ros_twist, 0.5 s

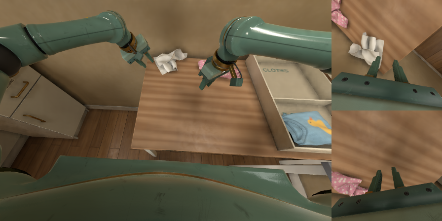R 482 -147 88, 8 9 -99, -57 82 2, 28. L 614 118 81, 30 -37 -88, -33 82 -46, 35. Base. Head 3 64. Camera 167 4 460, 44 3 -90, 6 -100 0

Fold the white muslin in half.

right_twist: {linear: {x: 0.000, y: 0.000, z: 0.000}, angular: {x: 0.00, y: 0.00, z: 0.00}}
right_gripper: {position: 0.028}
left_twist: {linear: {x: 0.085, y: -0.063, z: -0.049}, angular: {x: -0.31, y: 0.09, z: 0.28}}
left_gripper: {position: 0.036}
cmd_vel: {linear: {x: 0.000, y: 0.000}, angular: {z: 0.000}}
head: {pan: 0.00, tilt: 0.00}
